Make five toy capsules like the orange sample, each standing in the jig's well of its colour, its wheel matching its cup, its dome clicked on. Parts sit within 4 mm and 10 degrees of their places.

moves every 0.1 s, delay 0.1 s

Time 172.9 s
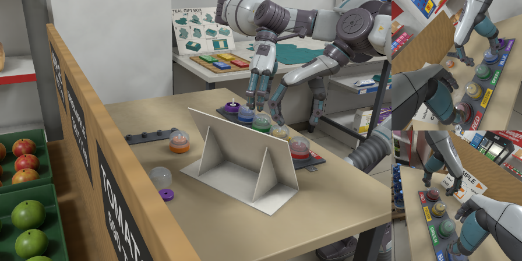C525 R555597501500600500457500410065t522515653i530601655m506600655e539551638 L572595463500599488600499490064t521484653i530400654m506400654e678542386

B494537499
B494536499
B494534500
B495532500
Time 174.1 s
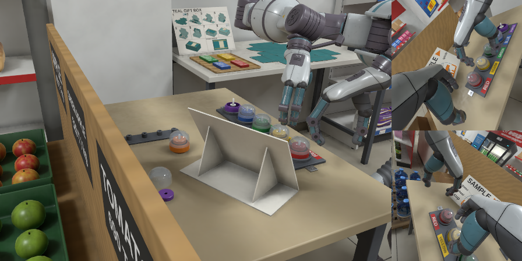C525 R571597476500600500457500410065t522515653i530601655m506600655e556550612 L588595438500599488600499490064t521484653i530400654m506400654e696542359

hold
hold
hold
Rt500498500i499503500m500495498
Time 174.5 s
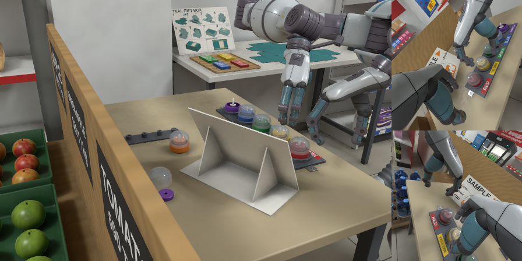C525 R571597476500600500457500410065t522515653i530601655m506600655e556551612 L588595438500599488600499490064t521484653i530400654m506400654e695542359

Rt500490501i497513501m501476487
Rt500479501i494522500m502459464
Rt500477499i493523498m502461452
Rt500481497i495516497m502478454
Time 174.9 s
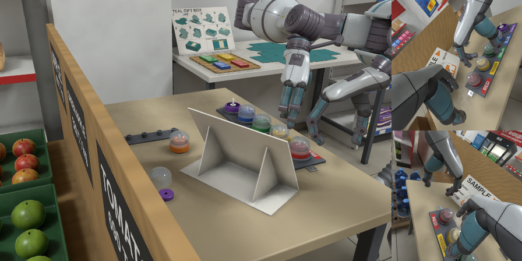C525 R571597476500600500457500410074t522496654i524622655m507561621e556551612 L588595438500599488600499490064t521484653i530400654m506400654e695542359

Rm501493477
Ri499503499m501497491
Rm500500495
Rt500499500
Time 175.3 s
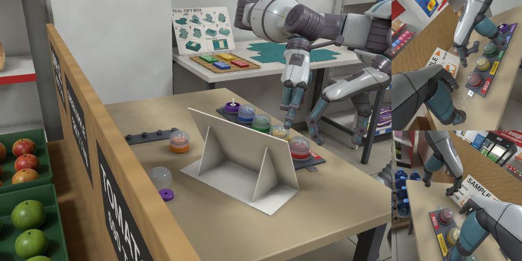C525 R571597476500600500457500410084t522487652i522629653m509553596e556551612 L588595438500599488600499490064t521484653i530400654m506400654e695542359

hold
hold
R498496499500501500500t500506502i500499501
R496490497500502500500t500508501i500496501
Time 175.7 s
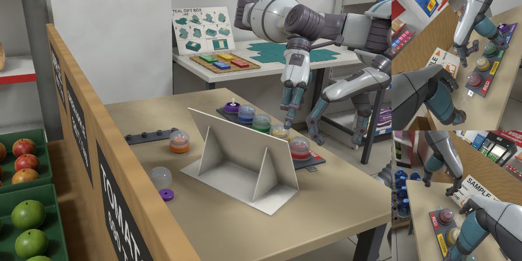C525 R571596476500600500457500410084t521487652i522629653m508554593e556550612 L588595438500599488600499490064t521484653i530400654m506400654e695542359

R490483492500505500500t500508501i500495501
R483479486500508500500t500505500i500495501
R473475480500513501500t500504500i499497500e495482475
R467474475500516501500t500504500e493480469
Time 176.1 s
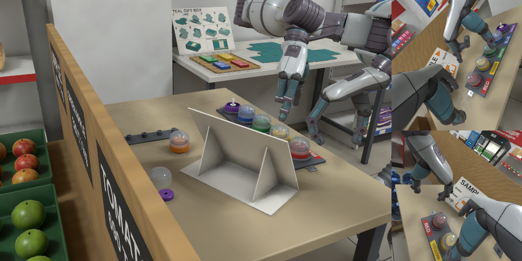C525 R564588471500600500446500416070t522495653i522617656m508554593e555546605 L588595439500599488600499490064t521484653i530400654m506400654e695542359

R463474472500518501500t500504500e494481466
R462477470500519501500t500505500i500502498e494484462
R461478470500519501500t500504500i500499498e496482461
R461482470500519502500i500505499e497484461
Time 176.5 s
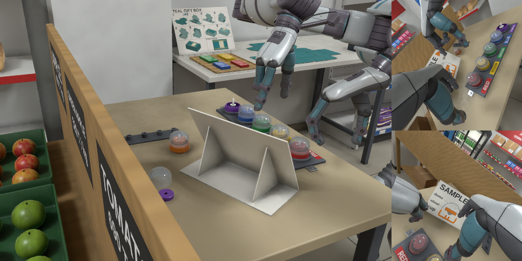C525 R548577459500600500426500433063t522501653i521615656m508554593e553538590 L588595438500599488600499490064t521484653i530400654m506400654e695541359

R461485471500519502500t500510501i500497501m500500497e499485459
R460485470500519502500t500503500i500500499m501500500e500486458
R460490471500519502500t500504500i500494499e501489458
R460490470499519502500t500502499i500496498m500500502e502490454
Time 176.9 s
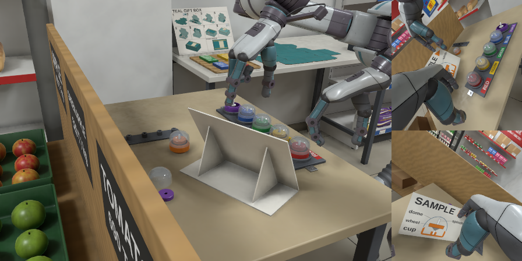C525 R531571446500600500410500455057t522507653i521614655m509554592e553533573 L588595438500599488600499490064t521484653i530400654m506400654e695542359

R461496470500519502500t500503500i500493500e504493453
R461499470500519502500t500504500i500496500e505496451
R461504470500519503500t500504498i500495500e507498451
R461506470500519503500
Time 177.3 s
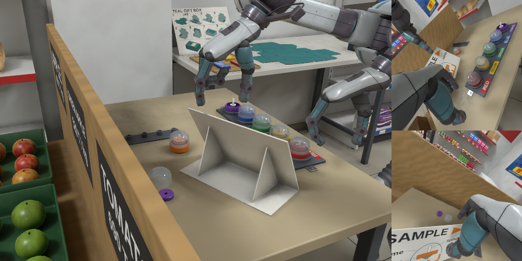C525 R515570434499600500402499481049t522511653i521607655m508554593e555531553 L588595438500599488600499490064t521484653i530400654m506400654e695542359

R461515471500519502500t500504495i500496499
R461521471500519502500t500504493i500495495
R463530473500518503500i500495492e515515446
R468538475500516503500t500502496i501496492e517521449
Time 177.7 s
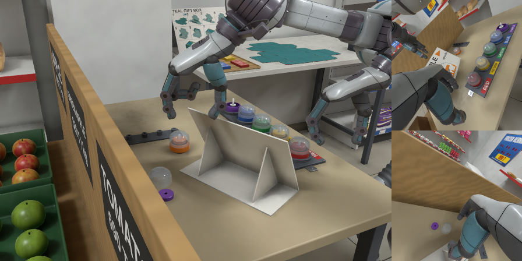C525 R499578422499600501400499508040t522516646i522600650m508554593e560535529 L588595438500599488600499490064t521484653i530400654m506400654e695542359

R474545480500513503500t501504493i501496492e515524456
R479551484500510502500t502506490i502496492
R484552490500507502500t502506490i502496492
R490554493499505502500t501505494i502496493
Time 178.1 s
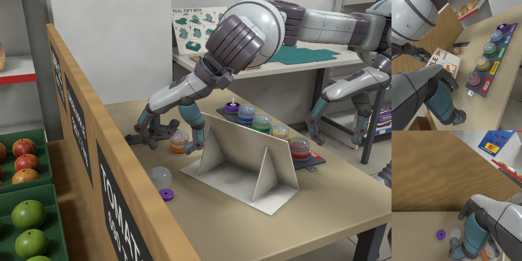C525 R490598415498600501403498524031t524522636i524595640m508554593e566547513 L588595438500599488600499490064t521484653i530400654m506400654e695541359

R494548496t500500501i500499500e500534494
R498539498500501501500t500503500i500496500m500500498
R499527499t500501499i500498499m500500499
R500515499t500501500i500498498
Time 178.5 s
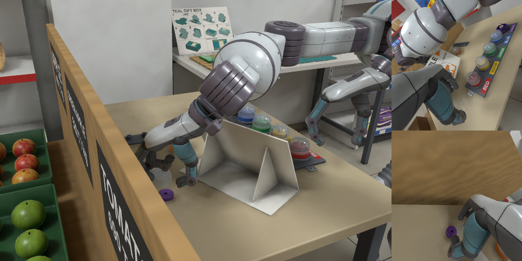C525 R488614414497600501404497526027t524525635i524591637m508554592e567558510 L588595438500599488600499490064t521484653i530400654m506400654e695542359

R500507500t500504500i501495497m500500497
R500503501t500499499i500502499m500500501
Rt500500498i500501499
hold
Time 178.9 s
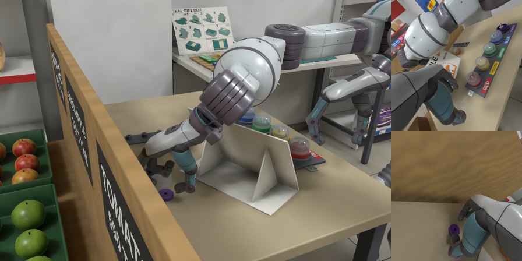C525 R488616414497600501404497526026t524526634i525591635m508554592e567559510 L588595438500599488600499490064t521484653i530400654m506400654e696542359

hold
hold
Re500493499
Re501485498
R500498499e503480498
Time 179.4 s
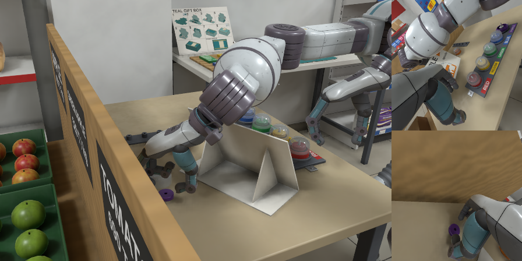C525 R488616414497600501404496526026t524526633i525591635m508554593e567556510 L588595438500599488600499490064t521484653i530400654m506400654e695542359

Re505477497
Re505480496
Re506480496
R500500500500500500500e506482494
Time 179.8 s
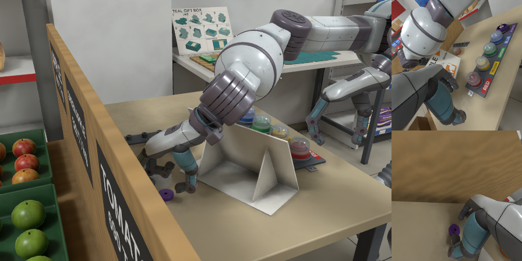C525 R488616414497600501404497527026t524526633i525591635m508554593e569548508 L588595438500599488600499490064t521484653i530400654m506400654e695542359

R500498499e508481495
Re507482494
Re509483492
R500500500500500500500
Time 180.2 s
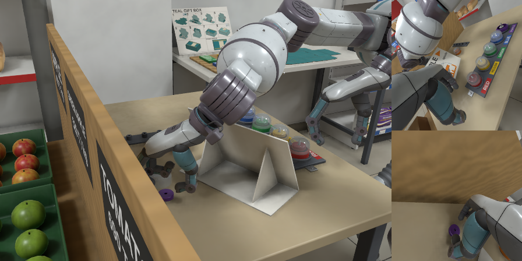C525 R488616414497600501404497526026t524526633i525591635m508554593e572541505 L588595438500599488600499490064t521484653i530400654m506400654e695542359

hold
hold
hold
R500501500
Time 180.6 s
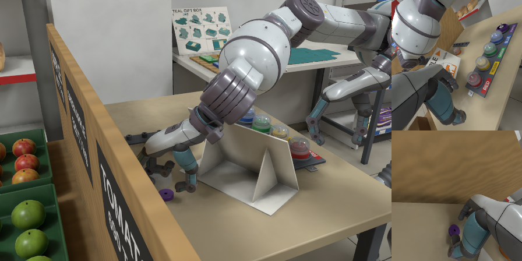C525 R488616414496600501404496527026t524526633i525591635m508554593e572540505 L588595438500599488600499490064t521484653i530400654m506400654e695542359

hold
R500504500
R500508501
R500511501
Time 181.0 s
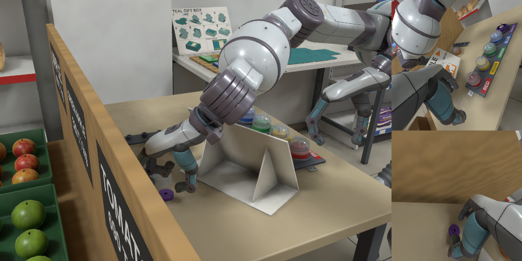C525 R488617414497600501404496526026t524526633i525591635m508554593e572540505 L588595438500599488600499490064t521484653i530400654m506400654e695542359

R500511501e497508503
R500509500e496511504
R500507500e497509503
R500505500e498507502
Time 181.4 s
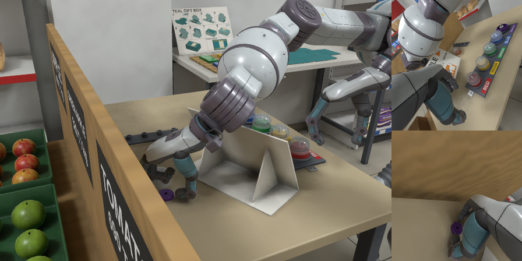C525 R488621414497600501404496526026t524526633i525591635m508554593e571544506 L588595438500599488600499490064t521484653i530400654m506400654e695542359

Re499502501
hold
hold
hold
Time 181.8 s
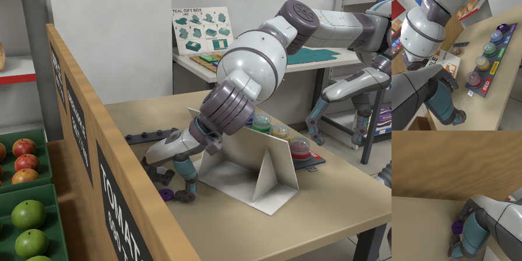C525 R488621414497600501404496526026t524526633i525591635m508554593e571545506 L588595438500599488600499490064t521484653i530400654m506400654e695542359

hold
R500501500t500504500i500496500
R500502500t500507500i501493500
Rt500510500i501490500e499503502
Rt500510500i501489500
Rt500501501i500500499
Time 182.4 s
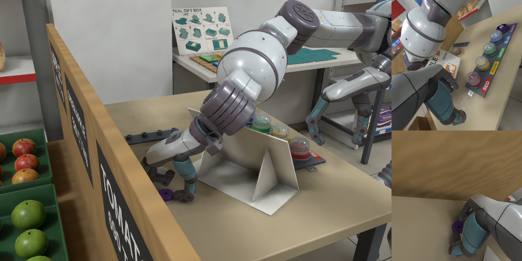C525 R488622414496600501404496526018t524531633i525585635m508554593e570545506 L588595438500599488600499490064t521484653i530400654m506400654e695542359

R500502500t501500499i501496498m500500498
Rt501505496i501491495m500499496
R500501500t501509496i502487495e498504503
Rm500500496e497507505
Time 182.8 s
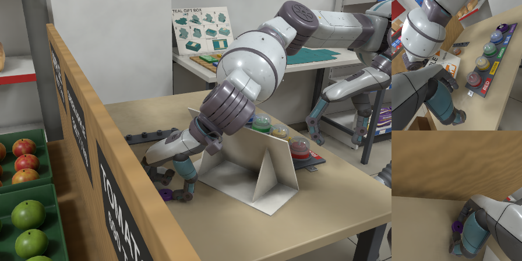C525 R488622414496600501404496526015t524532632i526582634m508554590e570546507 L588595438500599488600499490064t521484653i530400654m506400654e695542359

R500500500t501513496i502486496m500500496 L500499500t500501500i500499500m500499500
Rm500500496e498506502 L500495500
R500500500m500500496 L499490499
Rm500500496 L495481496
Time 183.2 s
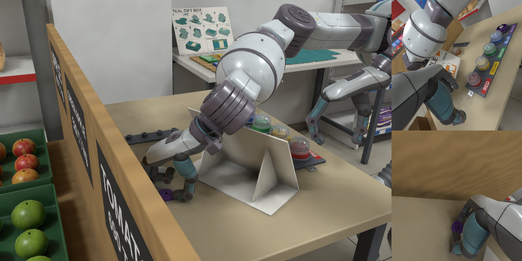C525 R488621414496600501404496526015t524532633i526582635m508554586e569548508 L588594438500599488600499490066t521485653i530399654m506399654e696541359

R500499500e498504502 L491473492500499500500
R500495500m501500496e497505504 L483466485501498500500
R499490501e497503505 L474464480501497500500
R498480503e496498509 L466467476501496500500
